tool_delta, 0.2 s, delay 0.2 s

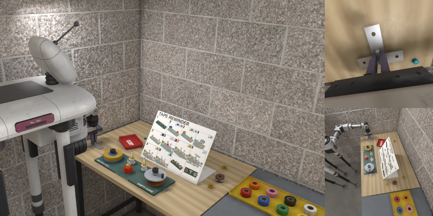R -408 974 1859, 0 100 0, -66 0 -75, 10. Base. Camera 996, 1 36 93, 100 -3 0

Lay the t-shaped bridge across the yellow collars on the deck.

R501500488500500502491 B500500500
